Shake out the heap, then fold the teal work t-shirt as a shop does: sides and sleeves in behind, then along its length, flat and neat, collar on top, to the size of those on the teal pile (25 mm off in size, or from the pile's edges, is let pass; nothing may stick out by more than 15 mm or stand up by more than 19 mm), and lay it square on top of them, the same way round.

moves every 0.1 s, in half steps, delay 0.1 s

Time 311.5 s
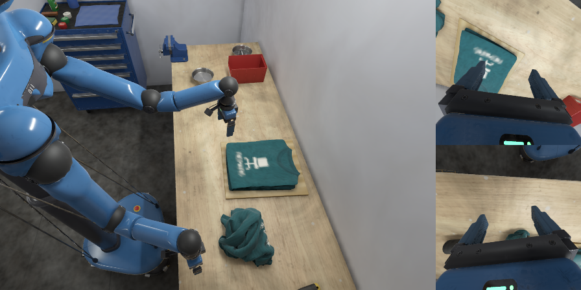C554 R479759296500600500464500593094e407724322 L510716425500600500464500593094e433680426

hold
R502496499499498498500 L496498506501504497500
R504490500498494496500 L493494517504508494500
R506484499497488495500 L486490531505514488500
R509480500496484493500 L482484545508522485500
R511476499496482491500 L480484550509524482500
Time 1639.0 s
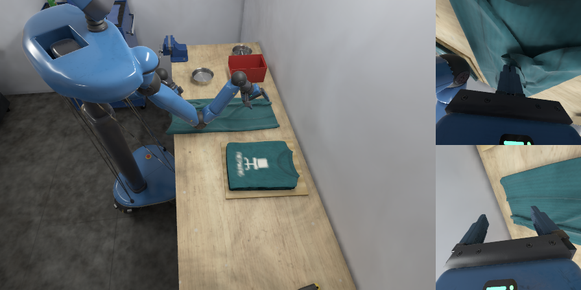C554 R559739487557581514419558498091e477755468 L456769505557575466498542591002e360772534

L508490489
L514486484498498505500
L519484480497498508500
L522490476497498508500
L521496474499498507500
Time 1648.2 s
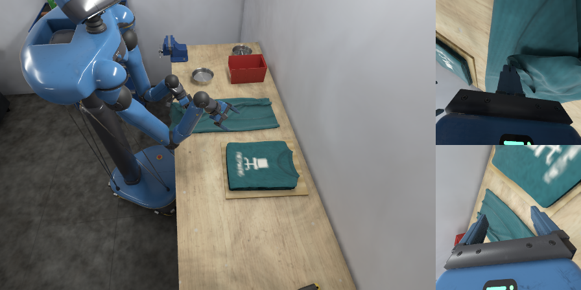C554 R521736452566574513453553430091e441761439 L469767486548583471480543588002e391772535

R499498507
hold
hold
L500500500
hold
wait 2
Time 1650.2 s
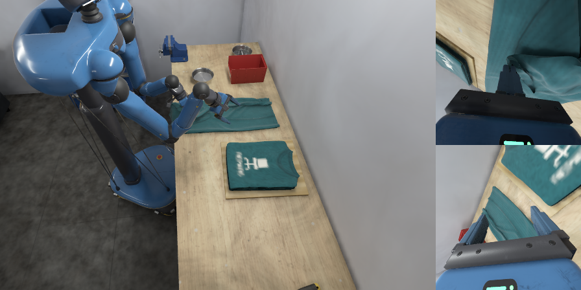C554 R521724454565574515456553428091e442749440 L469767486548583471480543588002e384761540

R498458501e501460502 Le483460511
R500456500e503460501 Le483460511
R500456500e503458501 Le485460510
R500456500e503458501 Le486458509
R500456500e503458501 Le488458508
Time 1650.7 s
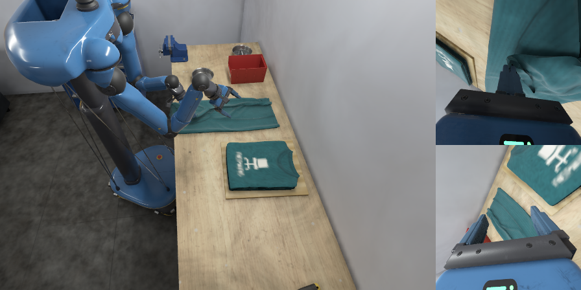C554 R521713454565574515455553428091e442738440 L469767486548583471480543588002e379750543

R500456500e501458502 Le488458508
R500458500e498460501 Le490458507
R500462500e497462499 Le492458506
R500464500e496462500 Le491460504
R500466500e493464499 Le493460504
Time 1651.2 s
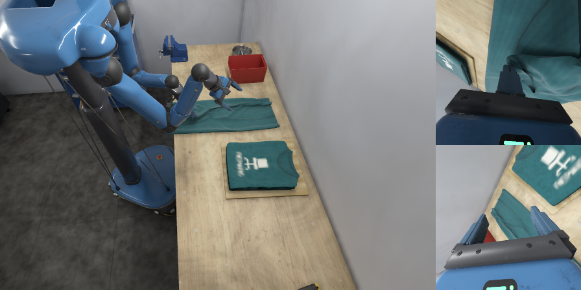C554 R521701454565574515456553428091e442726440 L469767486548583471480543588002e375738545

R500470500e491466500 Le495462503
R500474500e496472500 Le496468502
R500478500e498478501 Le498476501
R500482500e500484500 L500498500e498482501
R500486500e500488500 Le500488500
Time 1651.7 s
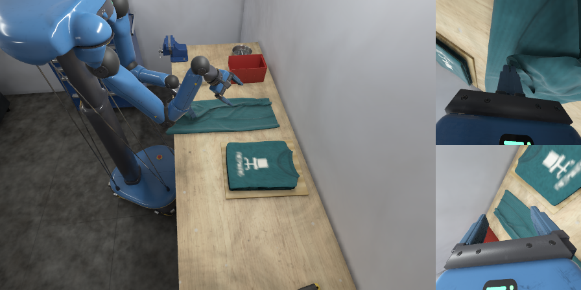C554 R521693454565574515456553428091e441718440 L469767486548583471480543588002e374729546

R499490498e500492500
hold
hold
R498498501
hold
hold
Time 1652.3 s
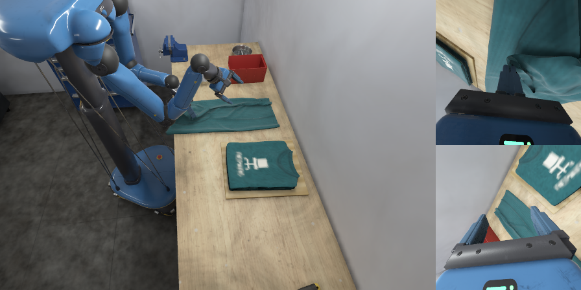C554 R521691454565574515455553428091e441716440 L469767486548583471480543588002e374727546

hold
L496488506
L494478516503500501500
R500498500 L493472526504502500500
L493466532505504497500
L492462535507504496500
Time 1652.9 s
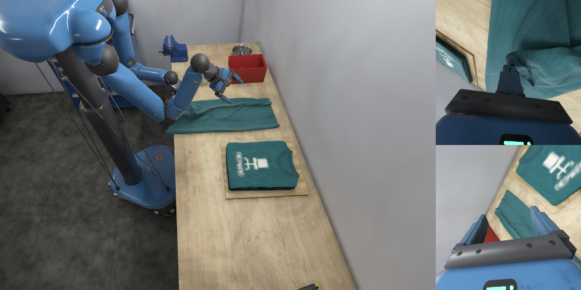C554 R521691454565574515456553428091e441716440 L468762490548583472481541589002e372727546

L492464537507504496500
L492466539507504496500
L492466539507504496500
L492466542510504497500
L494466543512502497500
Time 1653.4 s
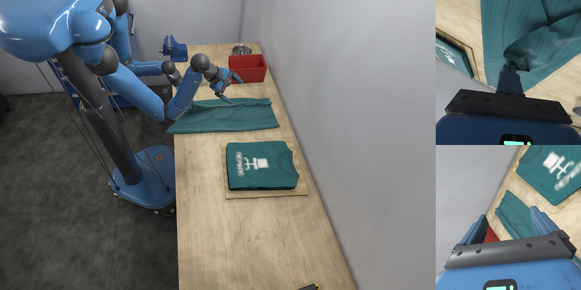C554 R521691454565574515456553428091e442716440 L466753501550583475486536592002e367726548

L494468543511502495500
L493470546511504495500
L493474546512504497500
L494478547512504497500
L493486550512504497500
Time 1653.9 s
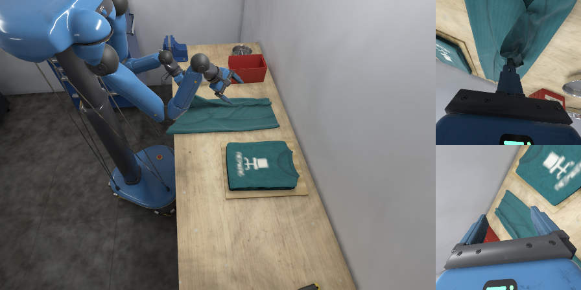C554 R521691454565574515456553428091e442716440 L464744515553583483491526596002e362725546

L493490550512504497500
L493492550514502497500
L494494552514502497500
L495494554514504497500
L495496554514504497500
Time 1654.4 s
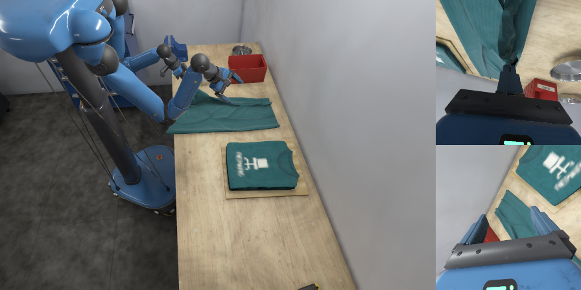C554 R521691454565574515456553428091e442716440 L462742529554583491496514599002e357724543

L495498545510502497500
L495498531508502498500
L497498517
hold
hold
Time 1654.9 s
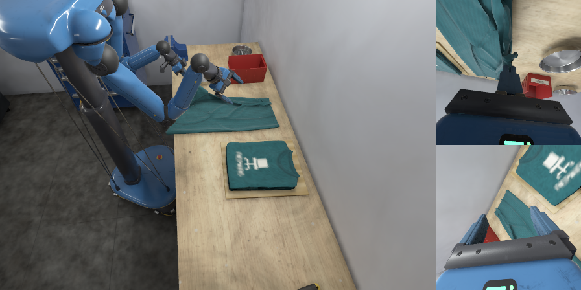C554 R521691454565574515456553428091e442716440 L461742537555583495498508600002e355723540

hold
hold
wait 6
L501502488498500501500
L502504477496498500500
L503508465492496502500
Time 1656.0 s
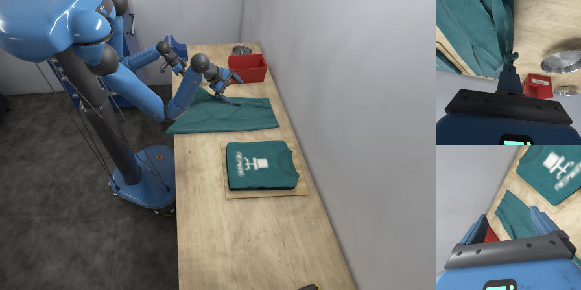C554 R521691454565574515455553428091e442716440 L461742535555583494497509600002e355723541

L503512456488496503500
L504514454488498503500
L502516454488498503500
L503518456490496503500
L504520458491496504500
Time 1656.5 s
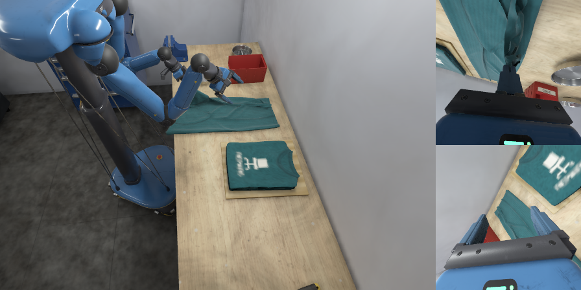C554 R521691454565574515455553428091e442716440 L462746523553584488493519598002e357724545

L504522458489496505500
L503524461490496507500
L503528461492494506500
L504530462492494506500
L505530464492496506500
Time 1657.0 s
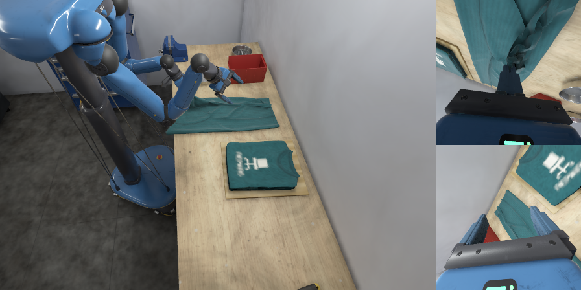C554 R521691454565574515455553428091e442716440 L464753512549586484487526596002e362725547

L505530464493496508500
L503532465495494507500
L504534467495494507500
L505534469495496507500
L504534471495496507500
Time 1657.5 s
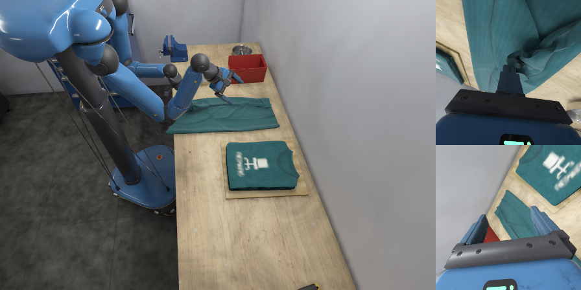C554 R521691454565574515455553428091e442716440 L465762502544588481480530593002e367726547

L503528479496496506500
L504520485498496505500
L501510493
L499502498
hold
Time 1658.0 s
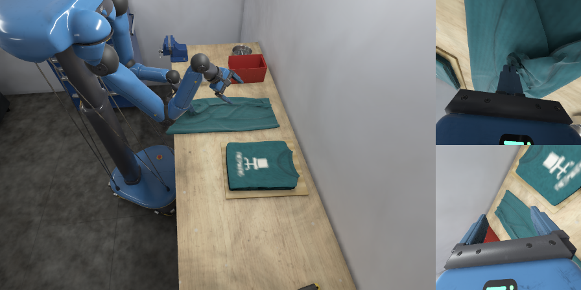C554 R521691454565574515455553428091e442716440 L466768498541589480476531592002e372727546

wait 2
L500500500
L501504497
L502512495499500503500
L501516493499498503500
L502516490499498503500
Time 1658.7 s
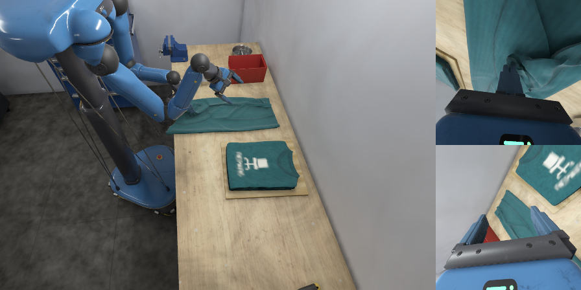C554 R521691454565574515455553428091e442716440 L466770497540590480476531592002e372727546

L502518490500500504500
L503518492500498504500
L502514495
hold
hold
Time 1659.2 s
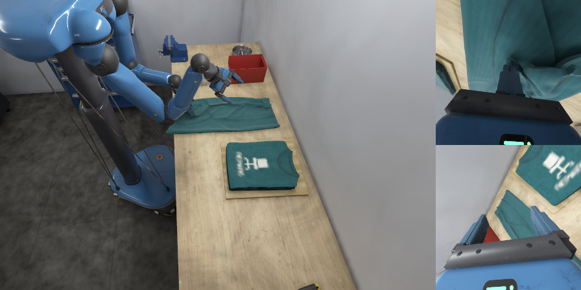C554 R521691454565574515455553428091e442716440 L467774495538591481474531592002e374727545

hold
L497500499500500500526
hold
hold
hold
hold
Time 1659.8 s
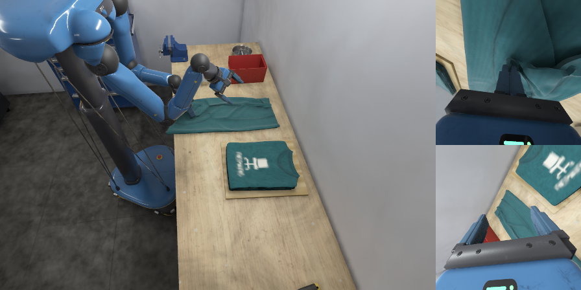C554 R521691454565574515455553428091e442716440 L466774495538591480474531592013e374727545

L498496501500502500510
L495482503
L490468507
L487462506
L487462506500498500503
